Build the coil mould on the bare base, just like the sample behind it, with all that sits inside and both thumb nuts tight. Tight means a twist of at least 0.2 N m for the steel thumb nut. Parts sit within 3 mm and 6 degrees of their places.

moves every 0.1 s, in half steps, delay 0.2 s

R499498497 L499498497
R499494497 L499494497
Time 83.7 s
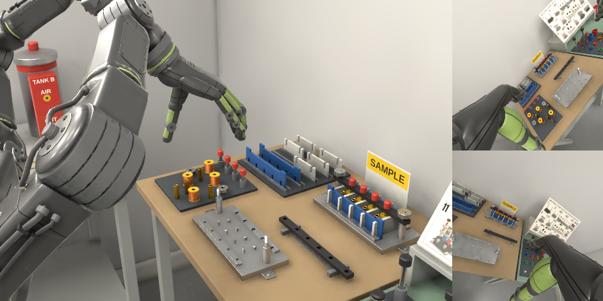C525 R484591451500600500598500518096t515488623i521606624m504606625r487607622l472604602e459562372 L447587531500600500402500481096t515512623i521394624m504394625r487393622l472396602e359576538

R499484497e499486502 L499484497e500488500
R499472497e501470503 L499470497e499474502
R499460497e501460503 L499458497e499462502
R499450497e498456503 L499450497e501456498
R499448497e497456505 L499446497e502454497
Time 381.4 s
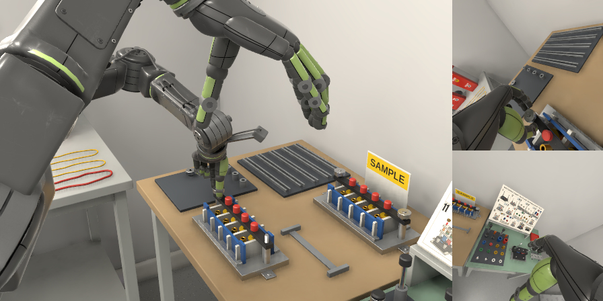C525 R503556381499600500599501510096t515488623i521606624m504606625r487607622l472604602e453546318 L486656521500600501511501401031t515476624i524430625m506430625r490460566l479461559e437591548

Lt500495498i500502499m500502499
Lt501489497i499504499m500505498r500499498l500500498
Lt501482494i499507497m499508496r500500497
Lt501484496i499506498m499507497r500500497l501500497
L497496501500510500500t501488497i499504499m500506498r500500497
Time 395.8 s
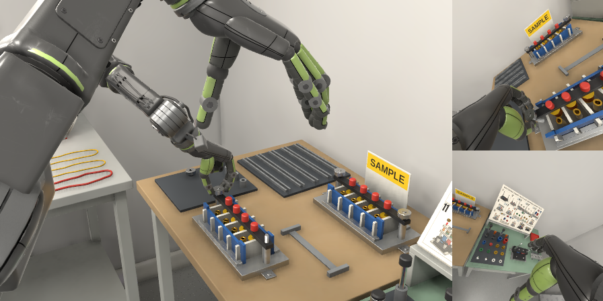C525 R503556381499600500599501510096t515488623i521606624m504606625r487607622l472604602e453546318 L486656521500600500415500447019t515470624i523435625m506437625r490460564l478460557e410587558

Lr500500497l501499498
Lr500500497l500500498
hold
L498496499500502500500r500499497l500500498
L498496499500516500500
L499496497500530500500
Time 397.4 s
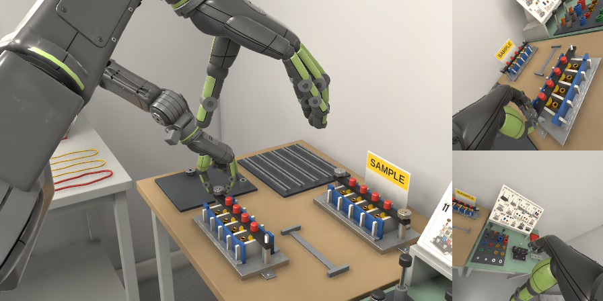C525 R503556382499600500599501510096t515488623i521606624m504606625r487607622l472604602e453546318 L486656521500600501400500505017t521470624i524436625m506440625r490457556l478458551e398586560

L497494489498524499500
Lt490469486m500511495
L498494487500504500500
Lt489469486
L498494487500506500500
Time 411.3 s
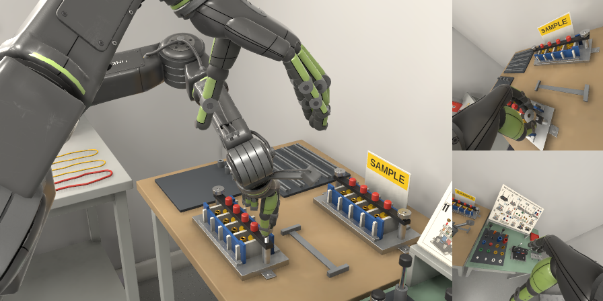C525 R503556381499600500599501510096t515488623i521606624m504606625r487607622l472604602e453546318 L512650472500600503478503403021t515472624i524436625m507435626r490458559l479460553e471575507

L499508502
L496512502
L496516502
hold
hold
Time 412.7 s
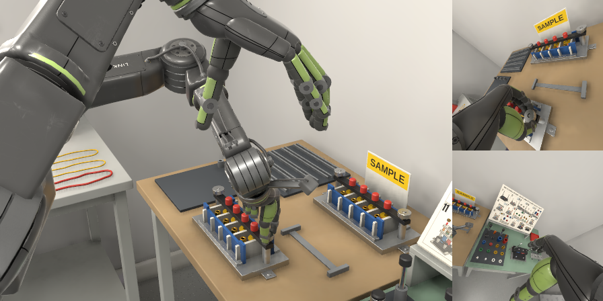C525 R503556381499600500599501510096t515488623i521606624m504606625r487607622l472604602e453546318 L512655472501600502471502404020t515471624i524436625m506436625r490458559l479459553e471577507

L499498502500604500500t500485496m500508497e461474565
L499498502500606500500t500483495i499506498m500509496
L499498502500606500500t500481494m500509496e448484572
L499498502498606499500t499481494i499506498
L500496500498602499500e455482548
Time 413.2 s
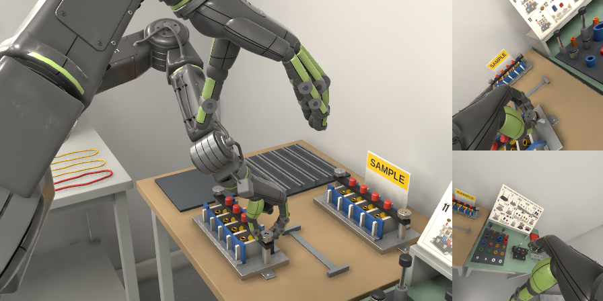C525 R503556381499600500599501510096t515488623i521606624m504606625r487607622l472604602e453546318 L512655472500600502404501470019t516471624i523437625m506437625r490457557l478459551e461571524

L500496500498582499500
L500496500498562499500e488468500
L501496498500552500500
L499498497500548500500
L501496498498540499500e512462468
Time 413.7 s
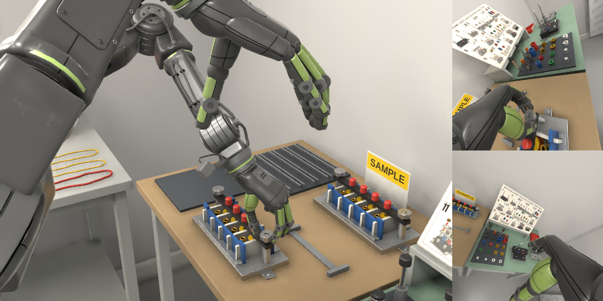C525 R503556381499600500599501510096t515488623i521606624m504606625r487607622l472604602e453546318 L511655472501600501410500543019t516471624i524437625m506437625r490457557l478459551e452565534

L503496499498530499500e504496493
L503496499500526500500
L504496498500526500500
L503494499498526499500t498482494m500508497
L501494498498526499500
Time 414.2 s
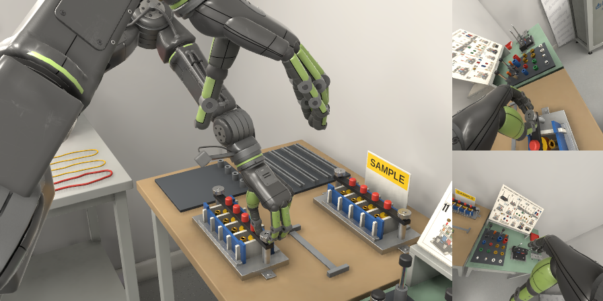C525 R503556381499600500599501510096t515488623i521606624m504606625r487607622l472604602e453546318 L512655472501600502430499572019t516471624i523437625m506437625r490457557l478459551e452560531

L501494498500526500500
L503494499500524500500e496552514
L503494499500538500500t497481494e497570512
Re500500500 L503492499498564499500e507584500
L502492501498580499500e521576480
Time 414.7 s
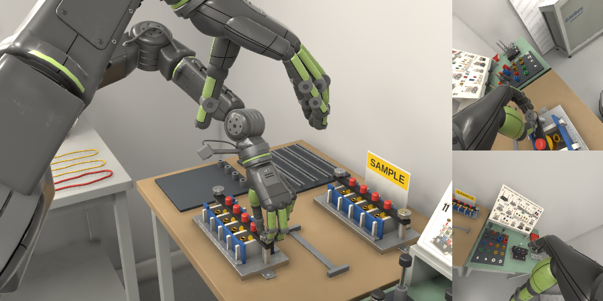C525 R503556381499600500599501510096t515488623i521606624m504606625r487607622l472604602e453546318 L512655472500600502453498588019t516472624i524437625m506437625r490457557l478459551e450575538

L503494499498592499500e541554454
L501494498500602500500
L501494498500606500500e563514417
L501494498500608500500t496483494i499508497
L499496497500608500500e560496398
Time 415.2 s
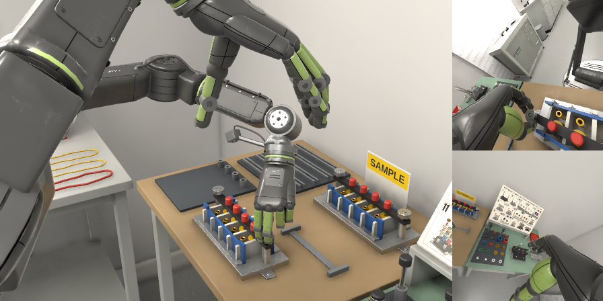C525 R503556381499600500599501510096t515488623i521606624m504606625r487607622l472604602e453545318 L512655472501600501534498594019t516470624i524436625m506437625r490457557l478459551e457591530

L499496497502600501500
L499494497502562501500
L499494497502522501500t497485495i498509498m500511496
hold
hold
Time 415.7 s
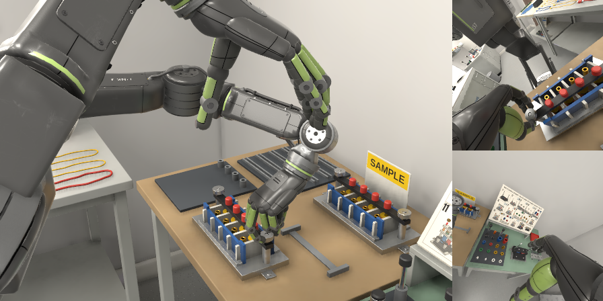C525 R503556381499600500599501510096t515488623i521606624m504606625r487607622l472604602e453546318 L512655472501600501590499544019t515469624i525435625m506436625r490457557l478459551e470591509

L498496499t498489497i499507498m499508497
Lt500496499i500502499m500503499
Lt500501500i500499500m500499500
L498498499500492500500t500503500i500497500m500497500
L498498499500456500500t500505500i500495500m500495500e485498533
L496496500499416502500t500506500i499495499m500495499r500501502l500501501
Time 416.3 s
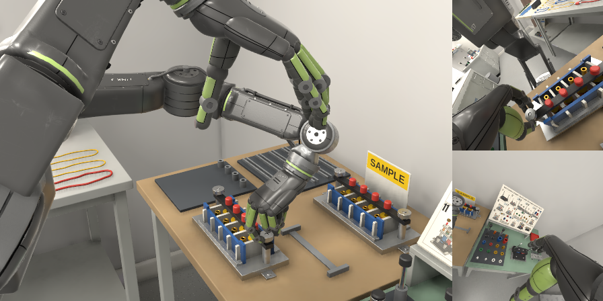C525 R503556381499600500599501510096t515488623i521606624m504606625r487607622l472604602e453546318 L512655472501600501591498542021t515470624i525434625m507434626r490457557l478459551e470591508

L495496504499396502500i499497500r500502506l501502506e454498589
L494498506499392502500i499500500r500502506
L494496503499392502500r500501503l500501502
L496494500498394499500r500500502l500500502e440478574
L497496501498406499500m499501500r500500502
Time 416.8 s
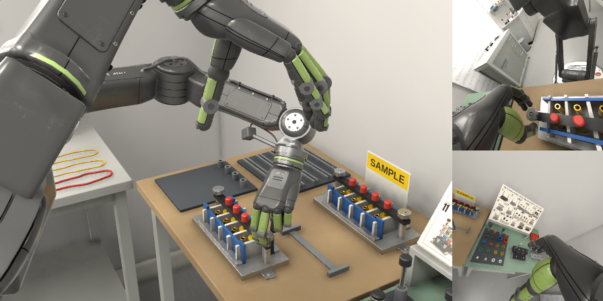C525 R503556381499600500599501510096t515488623i521606624m504606625r487607622l472604602e452546318 L512655472501600502539498592033t515476624i524428625m507429625r490459562l479461556e461590526

Re503500499 L497498501497418501500e466460533
L497500498499426502500r500500502l500500502
L497498498500436500500r500500502
L496498500498446499500
L497498501498450499500e500470496
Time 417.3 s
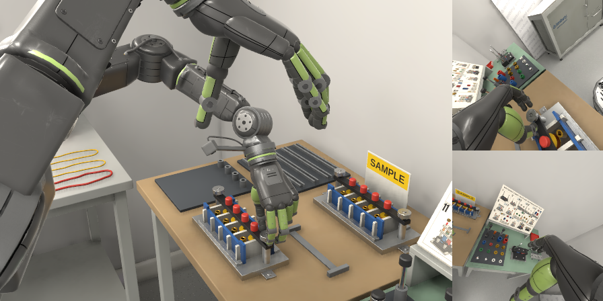C525 R503556381499600500599501510096t515488623i521606624m504606625r487607622l472604602e453546318 L512655472500600502456499590032t515477624i524429625m506429625r490459564l478461558e449581539

L496498500500450500500l501500500e496496502
L496498500502446501500e496524507
L499498502500438500500
L502498501498434499500
L500500500500424500500
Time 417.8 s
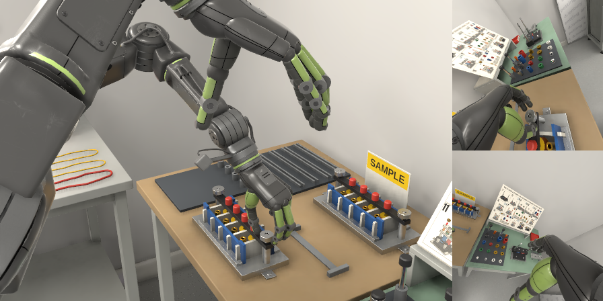C525 R503556381499600500599501510096t515488623i521606624m504606625r487607622l472604602e453546318 L512655472500600502422499563032t515477624i524429625m506429625r490459566l479461560e448577540

L498498499501408498500
L498498499501396498500e554518448
L498498499500392500500
L500498500502394501500
L497500501502394501500e556522417
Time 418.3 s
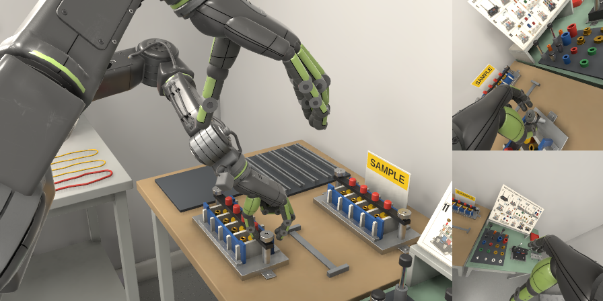C525 R503556381499600500599501510096t515488623i521606624m504606625r487607622l472604602e453546318 L512655472501600501402501483032t515477624i524429625m506429625r490459566l479461559e455584534

L496500500502392501500
L496500500501392503500e542504421
L496500500501422503500e532488435
L496496500502466501500
hold
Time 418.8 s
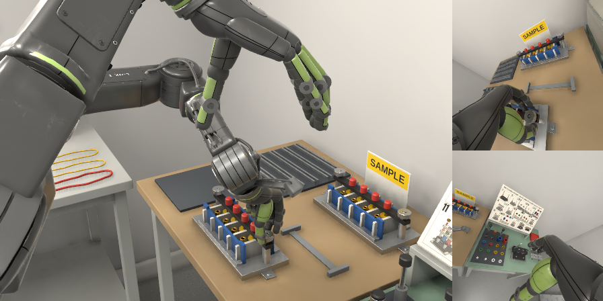C525 R504556381499600500599501510096t515488623i521606624m504606625r487607622l472604602e453546318 L512655472501600500463501407032t515477624i524429625m506429625r490459566l479461559e468588514

hold
L499498502500500500500t500496500i500504500m500504500
hold
Li500504500m500504500
Lt500497500i500504500m500504500
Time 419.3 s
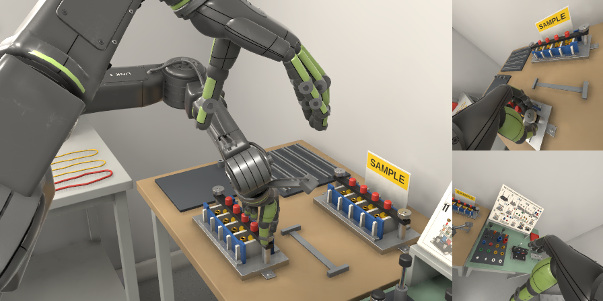C525 R503556381499600500599501510096t515488623i521606624m504606625r487607622l472604602e453546318 L512655472501600501477502403031t515476624i524430625m506430625r490459566l479461559e470587510

Lt500502500i500504500m500504500
Lt500497500i499501500m500501500
Lt501490498i499503499m500503499r500500497l500500498
Lt502483495i499506498m500506497
L497498501500528500500t502483495i499507498m500507497r500500497l501500497
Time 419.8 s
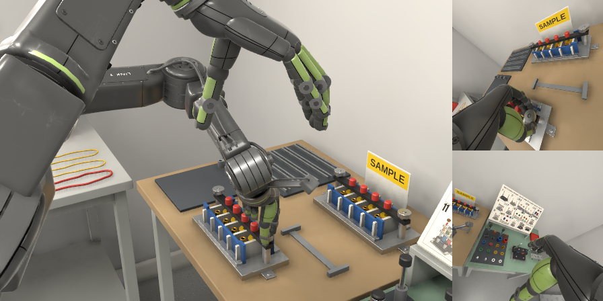C525 R503556381499600500599501510096t515488623i521606624m504606625r487607622l472604602e453546318 L512655472501600502477502403023t515474624i524436625m506435625r490459566l479461559e470587510

L499498502500570500500t501483495i499509497m500509496r500500497e483478541
L498498503500598500500m500509497l501499498
L498496503498606499500r500500497l500500498e459468573
L498496503498606499500t500485496i499507498m500507498l500500498
L501496503500606500500t500483495m500508497r500500497l500500498
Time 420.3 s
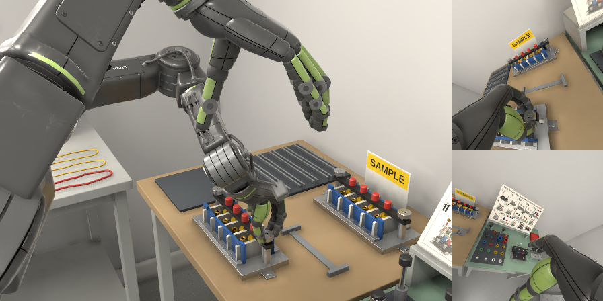C525 R503556381499600500599501510096t515488623i521606624m504606625r487607622l472604602e453546318 L512655471501600501429502429019t516471624i524437625m506436625r490459561l479460555e466584518

L501496503500604500500l500499498e444480567
L499496502498604499500r500499498l500499498
L499496502498594499500r500499498
L502496501498572499500e480468514
L502496501498560499500r499499499l500499499
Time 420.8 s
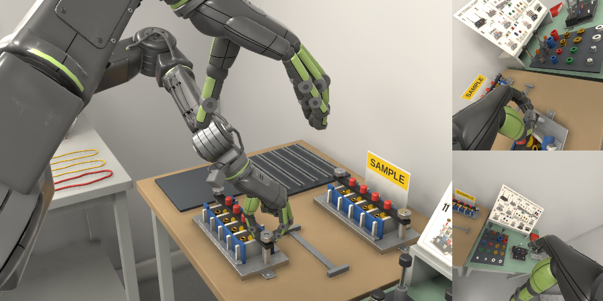C525 R503556381499600500599501510096t515488623i521606624m504606625r487607622l472604602e453545318 L512655472500600502402500521020t516471624i524437625m506436625r490459558l479459552e452578537

L500494500498556499500e502458489
L502496501498550499500
L504494500500542500500r500499499e505500496
L504494500500540500500
L503494499498542499500e492558518
